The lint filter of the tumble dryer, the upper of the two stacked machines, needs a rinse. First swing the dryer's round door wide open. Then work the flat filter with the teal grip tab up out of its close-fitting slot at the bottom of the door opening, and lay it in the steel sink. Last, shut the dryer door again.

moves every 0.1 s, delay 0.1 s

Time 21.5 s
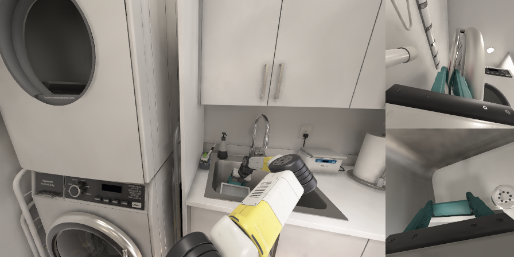C515 R573664459484588544594527480078e581568349 L263481264499420560600498499018e349553223 E468515

R502547499
R501542499
R501533500
R501525499
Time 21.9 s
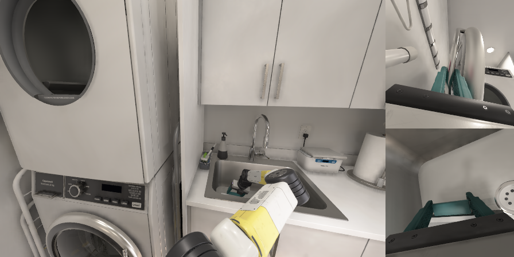C515 R574686459484588544594527480078e581583352 L263481264499420560600498499018e349553223 E468515

R501516499e496511506
R500508499
R500504500500500499518
hold
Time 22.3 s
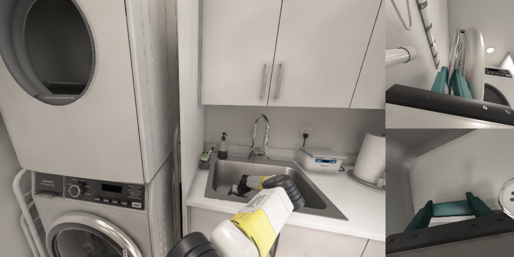C515 R574694459484588544594527480078e580588354 L263481264499420560600498499018e349553223 E468515

hold
hold
R501500499
hold
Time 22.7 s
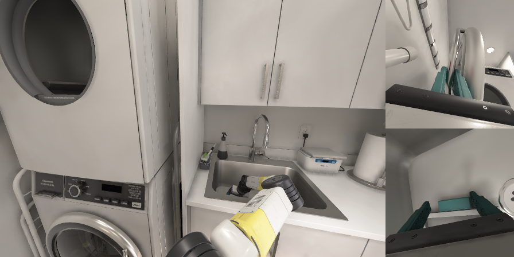C515 R574694459485589544594526480096e580589354 L263481264499420560600498499018e349553223 E468515

R501496499
R500492499
R500484498
R500474495
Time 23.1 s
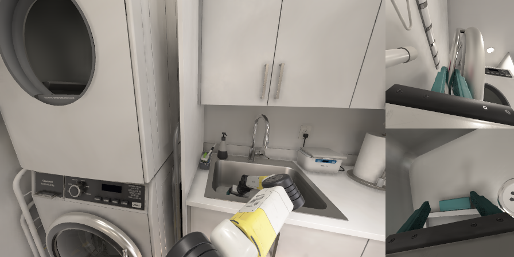C515 R574693459485588544594526480096e580587354 L263481264499420560600498499018e349553223 E468515

R499465492
R498460488e504465488
R498463487e503467488
R498471490e502476491
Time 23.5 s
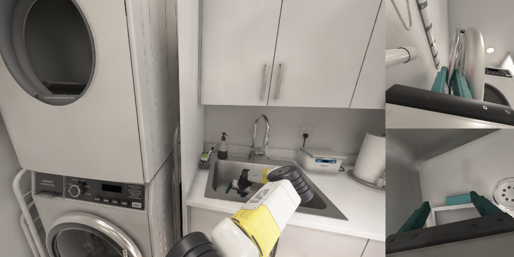C515 R573679456485588544595526480096e582575349 L263481264499420560600498499018e349553223 E468515

R499482494e500486495
R499492497
hold
hold
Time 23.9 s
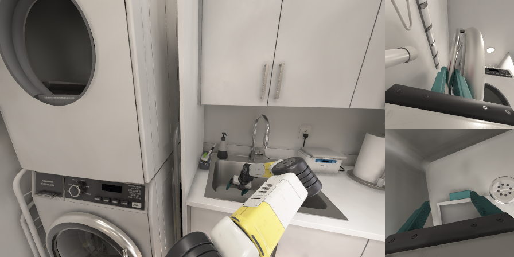C515 R573670453485588544595526480096e583567346 L263481264499420560600498499018e349553223 E468515

hold
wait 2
R499499500
hold
hold
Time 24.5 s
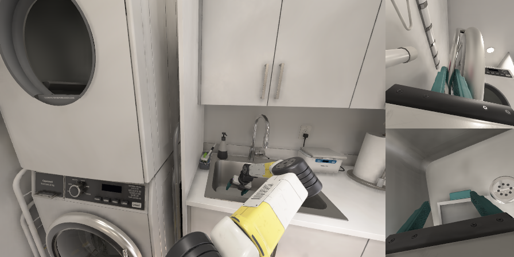C515 R572671453485588544594526480096e583567346 L263481264499420560600498499018e349553223 E468515

hold
R500494498 L512496495501499501500
R500487496 L525496494499498502500
R501477494 L541496493496498503500
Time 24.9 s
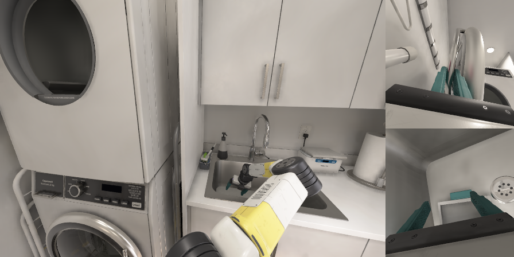C515 R572670453485588544595526480096e583566346 L264481263498420560600498500018e352551220 E468515

R500469493 L553497494494499504500e545461461
R498460491 L558497496493499504500e549458469
R497454488500500500500 L557497499493499504500e549461478
R497452486501500499500 L557497502492500504500e548463487
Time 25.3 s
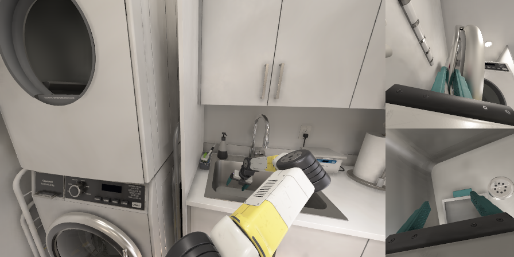C515 R572657450485588544594526480096e582557341 L283481262498424565600501504018e371535202 E468515

R496454483501501497500 L558497504492501504500e547464494
R495455479502502494500e481450480 L558497507492501504500e546466501
R494456476503502493500e474446478 L557497509492502505500e544467507
R493457474503503492500 L556497512492502505500e543468514
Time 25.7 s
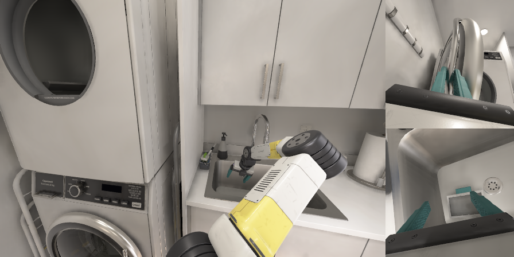C515 R570636443491588547595521479096e577538332 L307481263500432573600506505018e393518198 E468515

R493459474503503491500 L556497514492502505500e543468520
R493459474504503491500 L556498516492502505500e543471524
R494459474504503492500 L554498518492502505500e542482511
R494463476503503492500 L553499521492502505500e541497490
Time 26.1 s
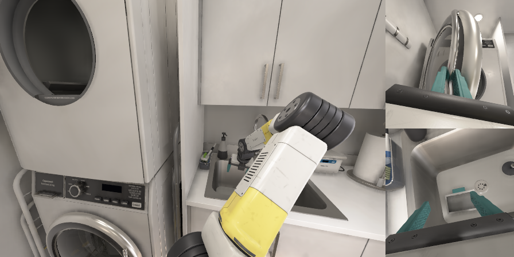C515 R566617432505585552596510475096e560514321 L330481269504441581599511504018e414504206 E468515

R495470481502502493500 L553499523492502505500e541502486
R496479487501501496500 L553499526491503505500e540501491
R498488492501501498500 L552499528491503505500
R500494496 L550499530493502504500
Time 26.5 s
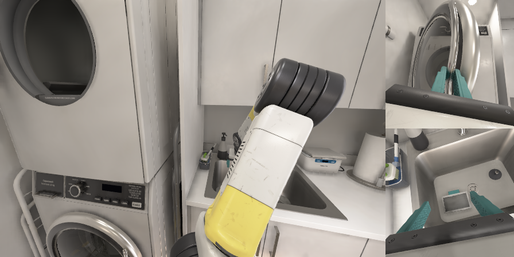C515 R564604424515582555596501472096e543501313 L352482279507452587599516502018e433503203 E468515

L549499531494502504500
L547499533495503504500
L545499534497503504500
L543499535497503504500
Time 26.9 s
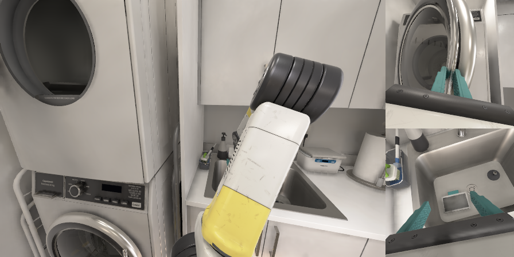C515 R563603423516582555596500471096e541500312 L372482292509460591598521499018e448506199 E468515

L541499536497503503500
L540500538497503503500
L538500539497502503500
L536500540496503503500
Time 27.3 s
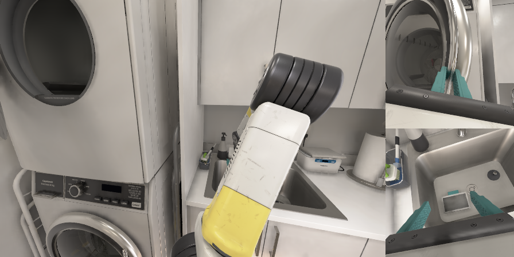C515 R563603423516582555596500471096e541500312 L392482310513465593597525496018e456508198 E468515

L534500541496503503500
L532500543496503503500e498492512
L530500543496502503500
L528500544496502502500
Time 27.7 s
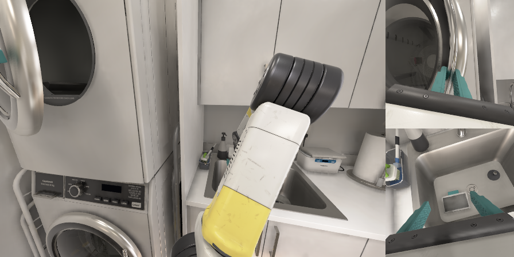C515 R563603423516582555596500471096e541500312 L405482327515470594596528493018e457507201 E468515

L526500545496503502500
L524500545497503502500
L521500543497502502500
L517500537497502502500
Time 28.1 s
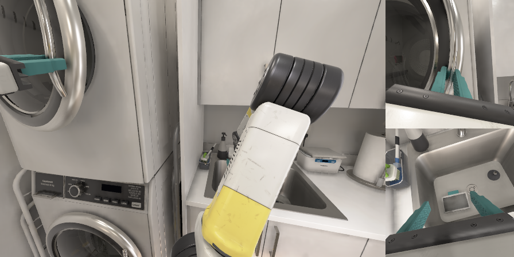C515 R563603423516582555596500471096e541500312 L416482347517475595595530491018e452501208 E468515

L513500530497502501500
L509500524498500501500
L507499519499499501500
L505499515499499501500
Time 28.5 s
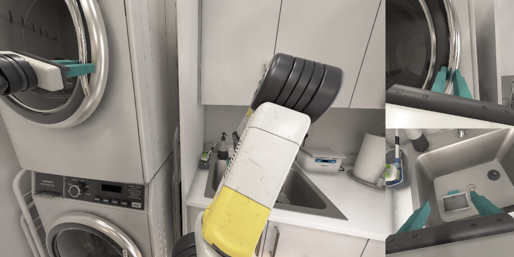C515 R563603423516582555596500471096e541500312 L422483362517478596595530490018e448497216 E468515

L505499513499499501500
L505499514
L504499513499499501526
L503499509
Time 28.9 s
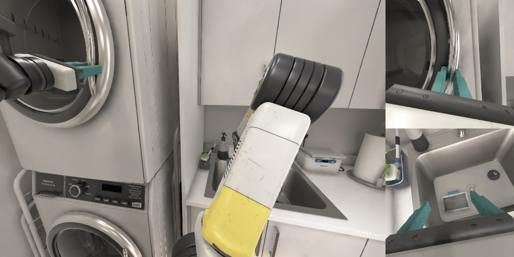C515 R563602423516582555596500471096e541500312 L424483367514479597595530493018e447496220 E468515

hold
hold
L500500499
hold
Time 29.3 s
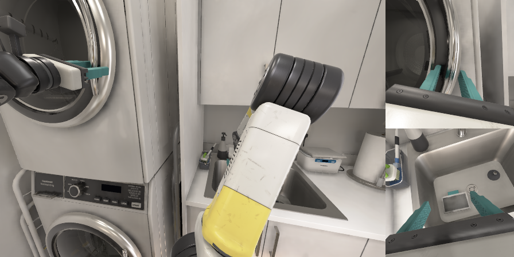C515 R563603423516582555596500471096e541500312 L424482369514480597595531493044e446495221 E468515

L500500496
L498502489
L497504480501500500516
L495507468
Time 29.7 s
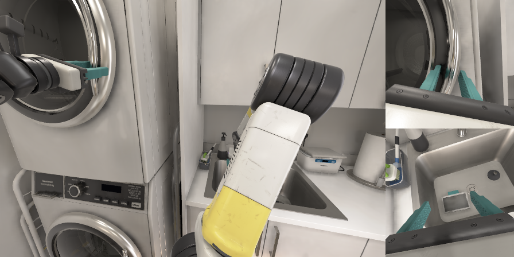C515 R563603423516582555596500471096e541500312 L424483368514480597595531493044e447496219 E468515

L494511459
L493514454
L493516454e519519470
L494514459e517518475
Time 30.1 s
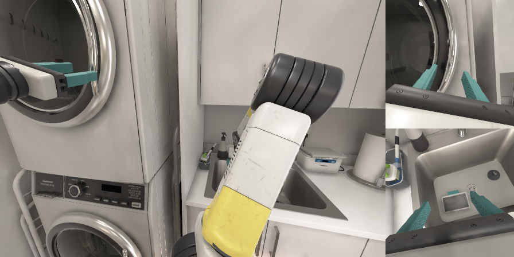C515 R563603423516582555596500471096e541500312 L422488352514479597595531493060e453502208 E468515

L495511467
L497506480
hold
hold
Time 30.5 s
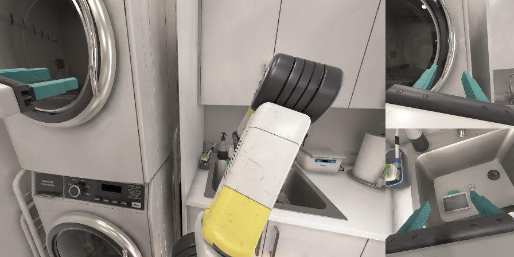C515 R563603423516582555596500471096e541500312 L420493338514479597595531493060e459508199 E468515

L500500499
hold
hold
R499499498 L499499497
L499498496
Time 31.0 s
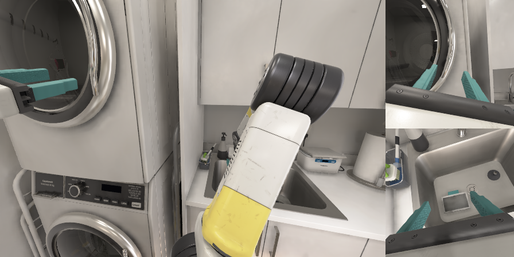C515 R563603423516582555596500471096e541500312 L420493338514479597595531493060e459508199 E468515

hold
R500498498
L500500498
hold
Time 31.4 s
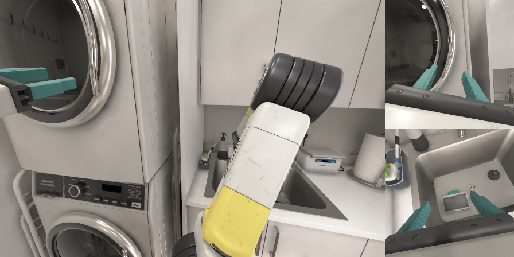C515 R563603423516582555596500471096e541500312 L419493338514479597595531493060e459509199 E468515

hold
hold
hold
hold
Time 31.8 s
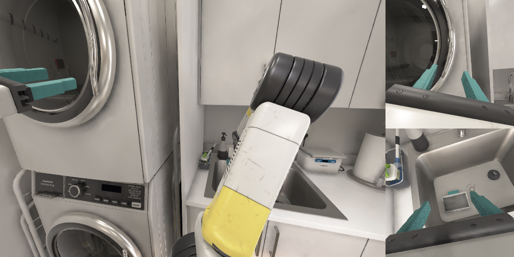C515 R563603423516582555596500471096e541500312 L419493338514479597595531493060e459509199 E468515

hold
hold
hold
hold
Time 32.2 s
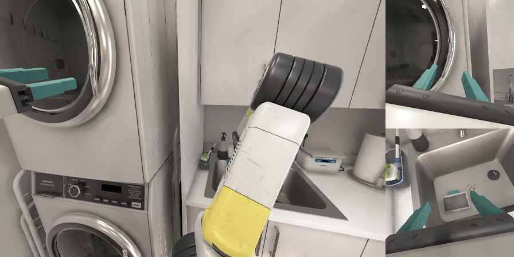C515 R563603423516582555596500471096e541500312 L419493338514479597595531493060e459509199 E468515

done
